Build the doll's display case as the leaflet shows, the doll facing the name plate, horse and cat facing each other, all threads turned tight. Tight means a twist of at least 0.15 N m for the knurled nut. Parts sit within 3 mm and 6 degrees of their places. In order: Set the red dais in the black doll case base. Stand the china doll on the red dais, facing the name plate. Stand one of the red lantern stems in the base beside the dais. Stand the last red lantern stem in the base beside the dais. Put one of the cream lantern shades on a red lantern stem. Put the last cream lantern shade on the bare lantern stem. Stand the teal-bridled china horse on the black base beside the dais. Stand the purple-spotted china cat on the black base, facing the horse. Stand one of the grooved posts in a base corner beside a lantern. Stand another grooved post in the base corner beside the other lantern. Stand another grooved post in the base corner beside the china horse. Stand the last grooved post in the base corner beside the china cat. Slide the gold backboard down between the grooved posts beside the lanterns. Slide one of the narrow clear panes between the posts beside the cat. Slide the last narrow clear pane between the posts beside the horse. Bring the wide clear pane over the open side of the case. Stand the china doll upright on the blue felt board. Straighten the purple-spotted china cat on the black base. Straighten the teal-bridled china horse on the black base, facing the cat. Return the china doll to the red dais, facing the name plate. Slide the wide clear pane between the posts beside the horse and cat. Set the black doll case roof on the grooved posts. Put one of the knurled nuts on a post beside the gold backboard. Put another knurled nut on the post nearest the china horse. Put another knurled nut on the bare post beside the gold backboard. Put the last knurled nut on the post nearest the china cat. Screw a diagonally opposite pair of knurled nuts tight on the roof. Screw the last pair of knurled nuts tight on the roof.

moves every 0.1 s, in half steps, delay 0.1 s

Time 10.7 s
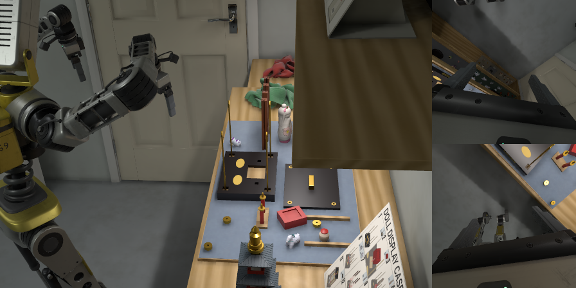C533 R443709631508599508573500431110e441652554 L367709703511599505461500592110e307691733

B533500500
B545500501
B553500501
B558500500
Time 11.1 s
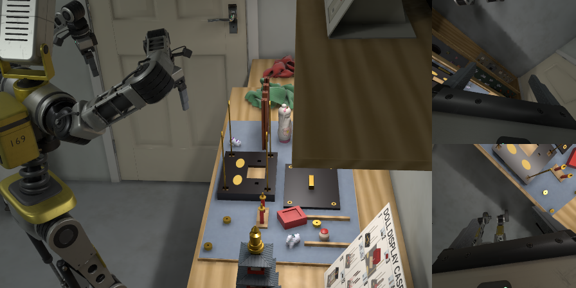C533 R455709641508599509573500431110e451652563 L379709714511599505461500592110e317691741

B559500500
B557500500
B551500500
B541500500
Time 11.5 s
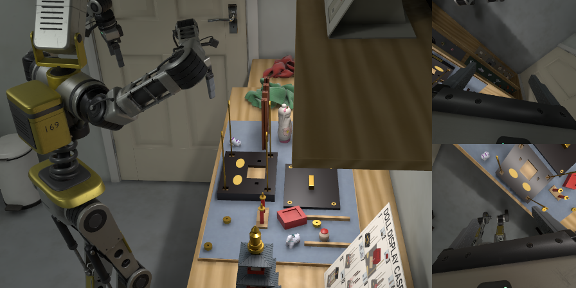C533 R475709658508599508572500431110e471652579 L399709731511599505461500592110e337691758

B529500501
B515500501
B505500497
B503500487
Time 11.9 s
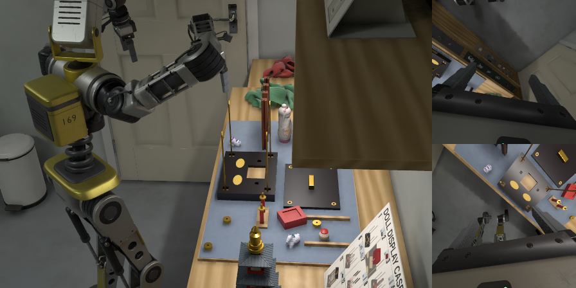C533 R483709665508599508572500431110e482652589 L407709738511599504461500592110e348691768

B509500474
R504502499 L504500501500502500500 B516500461
B521499450
B524499441
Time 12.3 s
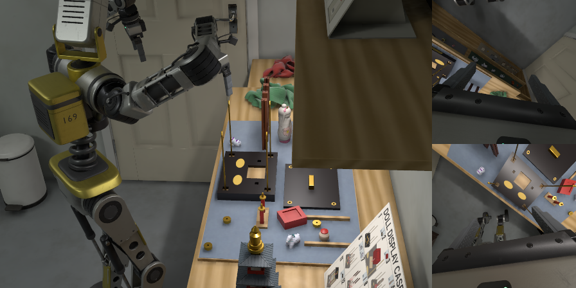C533 R488709658509599508566500425110e480652583 L419709738511599503471500596110e359691771

L502500498 B527499434
R500500498 B529498429
B530498426
B529498427
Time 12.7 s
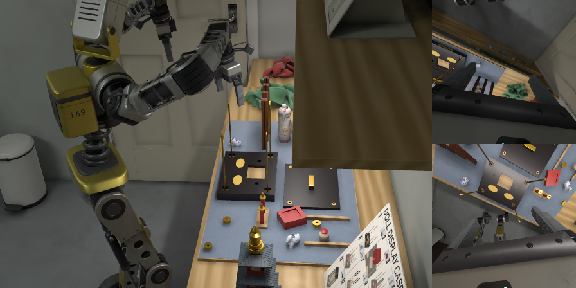C533 R501709639511599505546500411110e474652566 L452709732512599501494500600110e406691779

B528498430
B526498436
B522499444
B518499454
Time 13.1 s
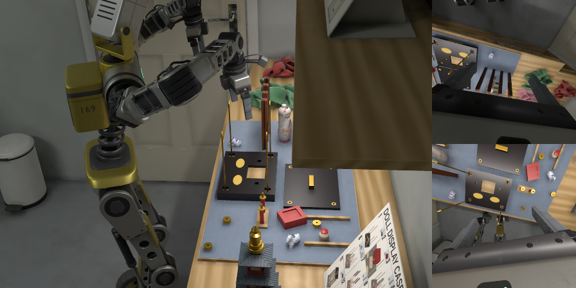C533 R506709622511599503530500404110e468652557 L476709723511599499512500599110e435691778

B513499466
R500500502 B508500479
L498500502 B503500491
R499498504 L496500502
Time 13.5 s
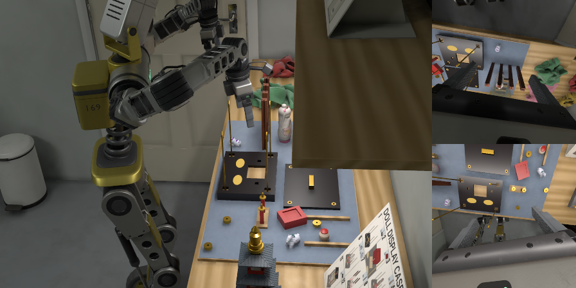C533 R508709613511599502521500402110e463652551 L487709716511599498521500598110e454691775

hold
hold
hold
R511526493500498502500 L525512505501500504500e500494500
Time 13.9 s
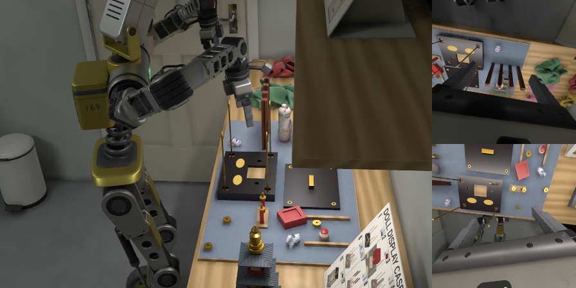C533 R508709614512599502521500402110e463652551 L486709716512599498521500598110e454691775

R524552483499496504494 L550524510501500506500e502486498
R533574478499496504500e527546491 L572532515503500508500e507480495
R537584475501496504495 L583536518503500508500e513474490
R541586473501496504500e527554491 L587536517501500506500e522474483
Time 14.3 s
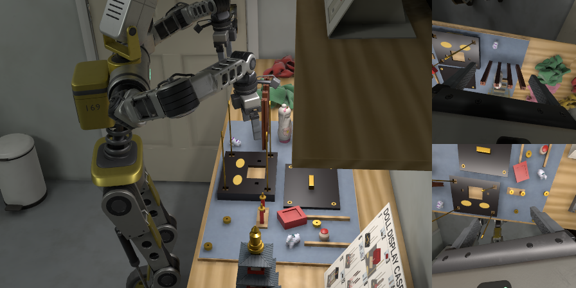C533 R513721610509600502523500403099e467657550 L498715719506600499521500598110e455688774

R541586471498496502495e528554495 L585536518501500506500e531488476
R541588471498498502500 L575532517503500506500
R541588473500498502496 L558526513503500506500
R539588473500496502500 L531514506
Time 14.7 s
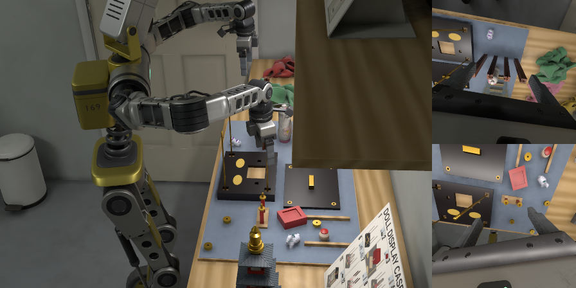C533 R523741604506600502525500403090e473669549 L516722723501600500521500598110e462685769

R541588473498496502495
R541586473498498502500e528556513
R541586475498498502497e524560511
R539588473500496502500e524552517
